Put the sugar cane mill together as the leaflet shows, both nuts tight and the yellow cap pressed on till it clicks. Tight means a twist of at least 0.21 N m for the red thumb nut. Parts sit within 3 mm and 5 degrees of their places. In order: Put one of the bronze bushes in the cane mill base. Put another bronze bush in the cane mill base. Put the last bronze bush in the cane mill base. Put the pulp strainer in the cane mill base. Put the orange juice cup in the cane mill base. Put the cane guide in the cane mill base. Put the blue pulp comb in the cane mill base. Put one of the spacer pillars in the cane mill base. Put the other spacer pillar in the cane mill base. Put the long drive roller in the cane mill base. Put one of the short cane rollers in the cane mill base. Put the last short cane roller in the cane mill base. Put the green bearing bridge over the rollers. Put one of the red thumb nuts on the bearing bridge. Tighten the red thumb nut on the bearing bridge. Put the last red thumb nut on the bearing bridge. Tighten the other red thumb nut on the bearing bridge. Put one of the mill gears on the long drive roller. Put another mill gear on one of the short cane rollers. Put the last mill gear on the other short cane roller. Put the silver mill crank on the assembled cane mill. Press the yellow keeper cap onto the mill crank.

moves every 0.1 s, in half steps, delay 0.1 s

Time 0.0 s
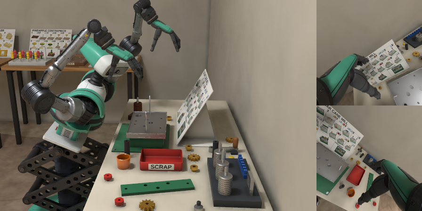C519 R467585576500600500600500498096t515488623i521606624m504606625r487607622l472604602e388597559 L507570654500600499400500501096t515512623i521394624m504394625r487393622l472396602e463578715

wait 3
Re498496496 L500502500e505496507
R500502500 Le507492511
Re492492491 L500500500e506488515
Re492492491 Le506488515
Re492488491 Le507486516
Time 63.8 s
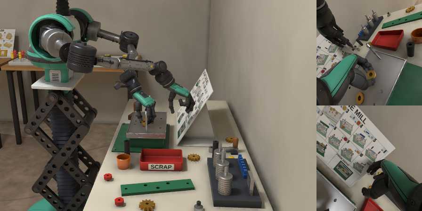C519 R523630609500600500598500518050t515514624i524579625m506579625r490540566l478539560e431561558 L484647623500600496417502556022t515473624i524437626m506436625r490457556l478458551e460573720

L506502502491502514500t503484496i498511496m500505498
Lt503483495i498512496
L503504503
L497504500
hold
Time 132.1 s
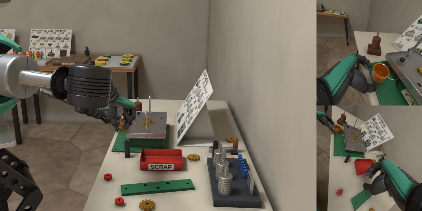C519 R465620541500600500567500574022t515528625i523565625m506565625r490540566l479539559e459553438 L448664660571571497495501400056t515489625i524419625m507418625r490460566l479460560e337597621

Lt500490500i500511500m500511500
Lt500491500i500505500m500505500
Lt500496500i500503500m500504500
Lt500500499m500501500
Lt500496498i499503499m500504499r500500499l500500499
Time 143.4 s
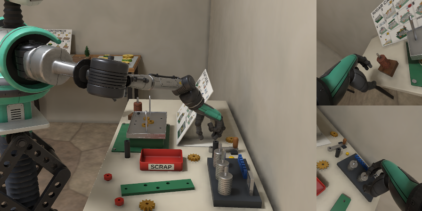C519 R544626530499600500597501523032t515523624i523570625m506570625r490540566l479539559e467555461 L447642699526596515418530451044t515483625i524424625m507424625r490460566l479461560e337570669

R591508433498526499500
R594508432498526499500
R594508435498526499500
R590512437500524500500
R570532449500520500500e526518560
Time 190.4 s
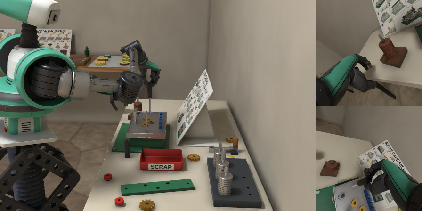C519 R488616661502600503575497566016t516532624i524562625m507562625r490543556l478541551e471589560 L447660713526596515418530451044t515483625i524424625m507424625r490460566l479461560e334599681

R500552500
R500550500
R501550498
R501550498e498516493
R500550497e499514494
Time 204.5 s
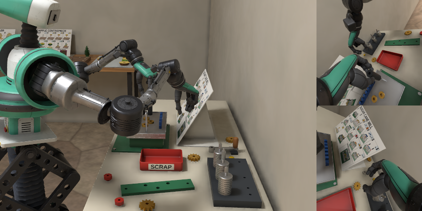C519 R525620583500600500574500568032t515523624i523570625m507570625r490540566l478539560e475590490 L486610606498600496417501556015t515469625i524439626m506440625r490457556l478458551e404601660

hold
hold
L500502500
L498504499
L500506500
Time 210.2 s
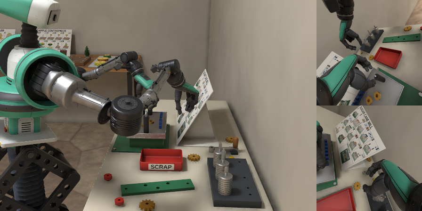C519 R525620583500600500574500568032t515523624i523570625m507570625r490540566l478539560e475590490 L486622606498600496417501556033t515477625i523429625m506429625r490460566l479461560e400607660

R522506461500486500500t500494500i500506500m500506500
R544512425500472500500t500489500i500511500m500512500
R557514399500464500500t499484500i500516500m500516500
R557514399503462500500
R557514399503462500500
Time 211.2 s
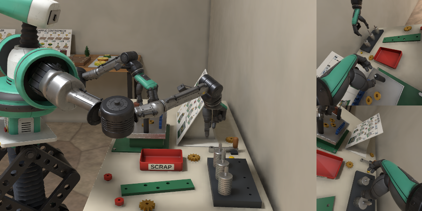C519 R547626544500600500530500595066t515506625i523587625m507587625r490540566l478539560e470588480 L486623606498600496417501556033t515477625i523429625m506429625r490460566l479461560e400607660

R550526414501466498500
R541540431500472497500
R523556459498484499500
R508562484
R501548496
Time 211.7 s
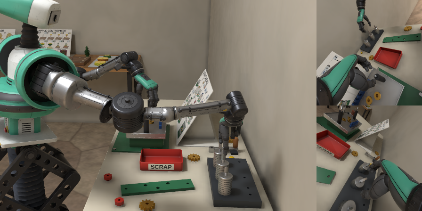C519 R556636528500600501508499600066t515506625i523587625m507587625r490540566l478539560e476588490 L486623606498600496417501556033t515477625i523429625m506429625r490460566l479461560e400607660

R500524500
hold
R500502500
R500500500
hold
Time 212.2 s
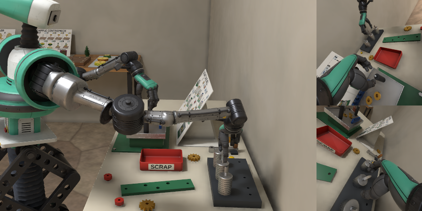C519 R556641527500600500508500600066t515506625i523587625m507587625r490540566l478539560e476590492 L486623606498600496417501556033t515477625i523429625m506429625r490460566l479461560e400607660

hold
hold
R501514508t500501500i500499500m499499500
R500530516500498500500t501506500i500497500m499497500r500500499l501500499
R500544516t500502500m500498500r500501500l501500500
R499546507t500503500
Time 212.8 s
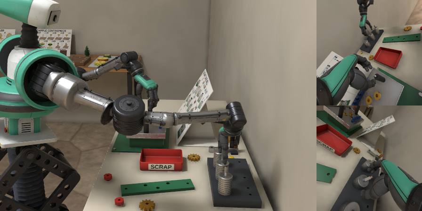C519 R556645529500600500507500600061t515509625i523585625m506585625r490540566l479539559e476591493 L486623606498600496417501556033t515477625i523429625m506429625r490460566l479461560e400607660

R499546502t500499500r500500501
R500542500
R500528500
hold
R500500500
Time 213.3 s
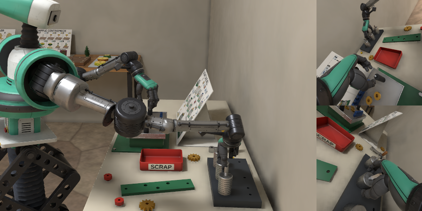C519 R556654530500600500507500600060t515509625i523584625m507585625r490540567l479539560e477595497 L486623606498600496417501556033t515477625i523429625m506429625r490460566l479461560e400607660

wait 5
R500498500
hold
hold
hold
Rt500504500i500495500m500495500
hold
Rt500504500i500495500m500495500
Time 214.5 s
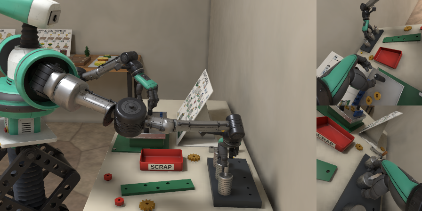C519 R556654530500600500507500600057t515510625i523582625m507583625r490540567l479539560e477595497 L486623606498600496417501556033t515477625i523429625m506429625r490460566l479461560e400607660

Rt500504500i500495500m500495500
Rt500504500i500495500m500495500
Rt500504500i500495500m500495500
Rt500504500i500495500m500495500
Rt500504500i500499500m500495500
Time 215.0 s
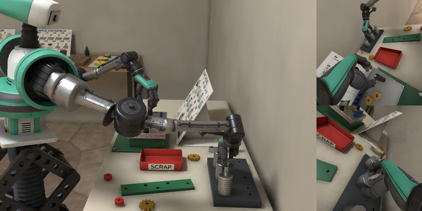C519 R556654530500600500507500600044t515516625i523575625m507575625r490540567l479539560e477595497 L486623606498600496417501556033t515477625i523429625m506429625r490460566l479461560e400607660

Rt500505500i500501500m500495500
R500500500t500506499i500497499m500498499r500500499
Rt501517496i499490498m500493497r500500497l500500498
Rt502526493i499486497m499488495
Rt502522495i499489498m499490497r500500497l501500497
Rt502523495i499489498m499489497r500500497
Ri499488498r500500497l501500497
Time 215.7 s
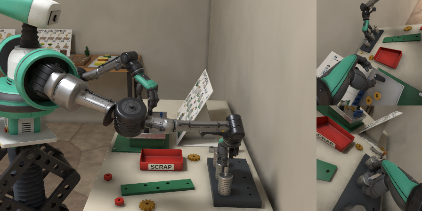C519 R556654530500600500507500600038t515519624i524573625m506572625r490540564l479539557e477595497 L486623606498600496417501556033t515477625i523429625m506429625r490460566l479461560e400607660

Rt502524494r500500497
Rr500500497l500500498
R500496500t502526493i498488497m500489496r500500497l500500498 L494498501500498500500
R499488502i498487497l500500498 L469490506502492501500
R499476502m500488496r499501498l500501498 L440484510503484500500e461502532
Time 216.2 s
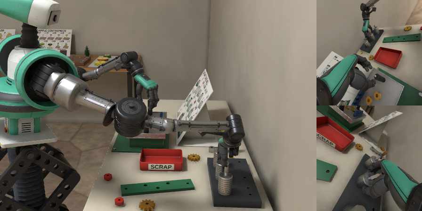C519 R556654530500600500507500600038t515519624i524573625m506572625r491540559l479539554e477595497 L486622606498600496417501556033t515477625i523429625m506429625r490460566l479461560e400607660

R499466502t503528492i499486497m500487496 L413486514503478500500
R497452500r499501499 L399492516503476500500
R497424500r500501499l500501499 L395498518503474500500
R498396499 L396500516503474500500
R496382505 L402504515504476501500
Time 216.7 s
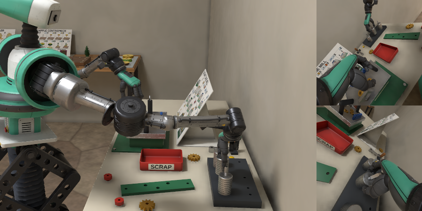C519 R556647530500600500507500600038t515520624i524573625m506572625r490541557l479541552e476592495 L467620610500600498408501540033t515477625i523429625m506429625r490460566l479461560e386610669

R490388510t502528492i498485496r500501499l500501499 L410514515503478503500
R480404528e498474480 L437542511502486501500
R470426543e492482475 L465564505502492501500
R454454566e487498474 L486552501
R445472579e488504477
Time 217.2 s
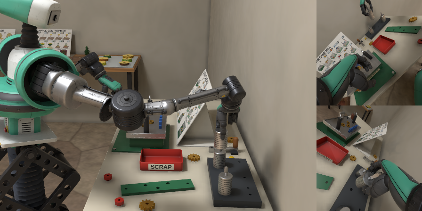C519 R554623534500600500508500600038t515520624i524573625m506572625r490542556l478542551e476586489 L449627613500600500403500526033t515477625i523429625m506429625r490460566l479461560e370613674

R438486591e490508484
R434492596e494508492
R433494600e497508500
R435492599
R435494599
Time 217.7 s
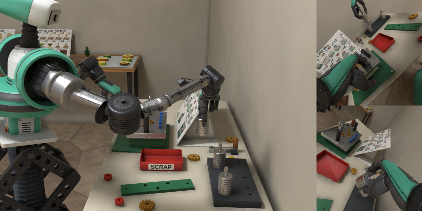C519 R539620557500600500508500600038t515520624i524573625m506572625r490542556l478542551e473588486 L449630613500600500403500525033t515477625i523429625m506429625r490460566l479461560e368614674

R433492598500500500500
R433494598
R433492598
R435492599
R435492599e516508547
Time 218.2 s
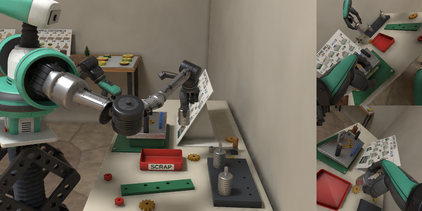C519 R523621582500600500508500600038t515520624i524573625m506572625r490542556l478542551e476591492 L449630613500600500403500525033t515477625i523429625m506429625r490460566l479461560e368614674

R434494596e517506552
R434492596e514508558
R433492598e512508564
R433492598e511506571
R433494598e507506573
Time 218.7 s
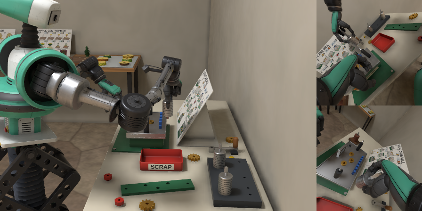C519 R508620606500600500507500600038t515520624i524573625m506572625r490542556l478542551e480593506 L449630613500600500403500525033t515477625i523429625m506429625r490460566l479461560e368614674

R436494597e503504578
R438500591e499504577
R444508581e497506567 L498500499
R464528550e494514539
R485544521e492520509
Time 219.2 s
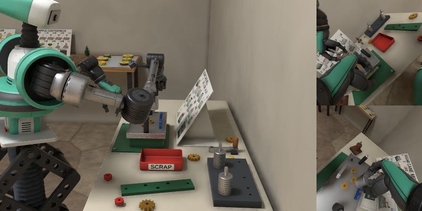C519 R493622630500600500507500600038t515520624i524573625m506572625r490542556l478542551e481595525 L448630613500600500403500525033t515477625i523429625m506429625r490460566l479461560e368614674

R500540500e494518492
R501522496502500501500e496510492
hold
hold
R498494499
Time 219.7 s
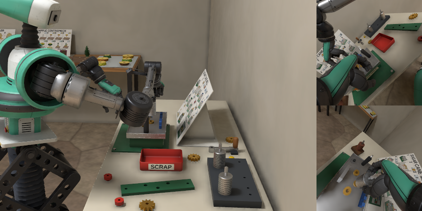C519 R491630633500600500507500600038t515520624i524573625m506572625r490542556l478542551e479598526 L449630613500600500403500525033t515477625i523429625m506429625r490460566l479461560e369614674

R498494499
hold
hold
hold
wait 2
R497492497
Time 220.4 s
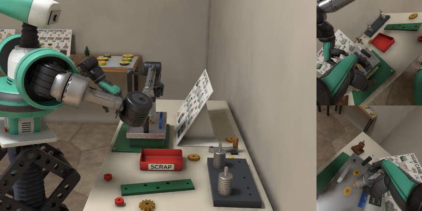C519 R491630633500600501507499600038t515520624i524573625m506572625r490542556l478542551e479598526 L449630613500600500403500525033t515477625i523429625m506429625r490460566l479461560e368614674

hold
hold
R498492499
hold
hold
R499500502501502498500
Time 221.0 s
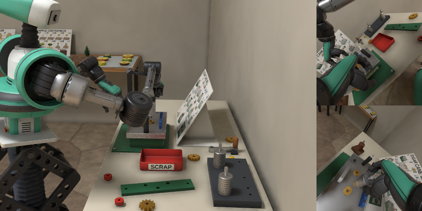C519 R491630632500600501507499600038t515520624i524573625m506572625r490542556l478542551e479598526 L449630613500600500403500525033t515477625i523429625m506429625r490460566l479461560e368614674

R499508502503502500500
R497514500
R498512499
R500508500501500498500
R500502500
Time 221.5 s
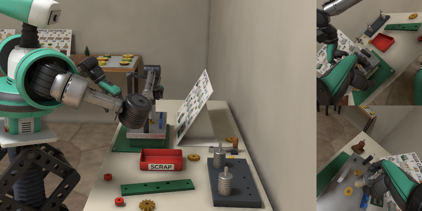C519 R491634633500600502508498600038t515520624i524573625m506572625r490542556l478542551e479600526 L449630613500600500403500525033t515477625i523429625m506429625r490460566l479461560e368614674

hold
R497494500
hold
R496494499
hold
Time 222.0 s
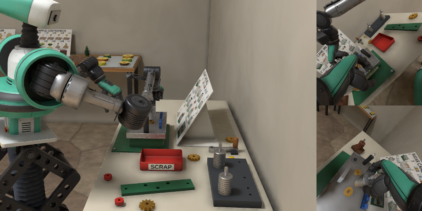C519 R491635633501600502508498600038t515520624i524573625m506572625r490542556l478542551e478600525 L449630613500600500403500525033t515477625i523429625m506429625r490460566l479461560e368614674

R498494496
R500500497
R500506500
R499512502
R499510502
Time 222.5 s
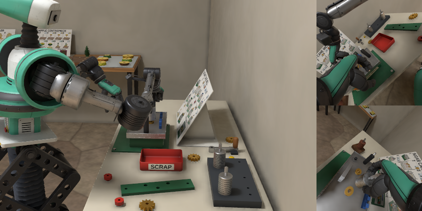C519 R491636633501600502508498600038t515520624i524573625m506572625r490542556l478542551e478601525 L449630613500600500403500525033t515477625i523429625m506429625r490460566l479461560e368614674

R498504499
R498496499
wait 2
R497498500t501514497i499492499m500493498
Rt501500500i500499500m500499500
Rt500499500i500501500m500501500
Rt500499500i500502500m500502500
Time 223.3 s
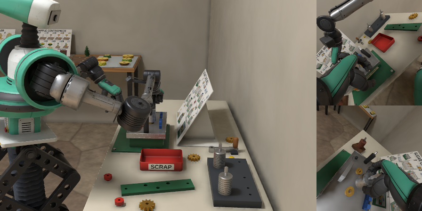C519 R491638633501600502508498600039t515518624i524573625m506572625r490542556l478542551e478602525 L449630613500600500403500525033t515477625i523429625m506429625r490460566l479461560e368614674

Rt500499500i500502500m500502500
Rt500498500i500503500m500503500
Rt500493500i500507500m500508500r500499504l500499503
Rt500495500i500505500m500507500
Rt500497500r500499507l501498506
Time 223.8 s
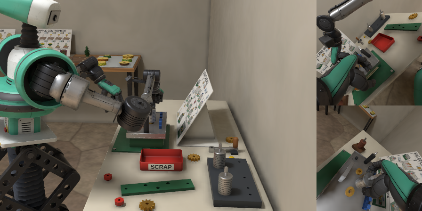C519 R490638633501600502508498600051t515513624i524579625m506579626r490541558l478541552e478602525 L448630613500600500403500525033t515477625i523429625m506429625r490460566l479461560e368614674

R501500498r500499505l500499504
Rr500499504l500500503
Rr500500502l500500502
Rt500501500r500500502
hold
R500492500l500500501
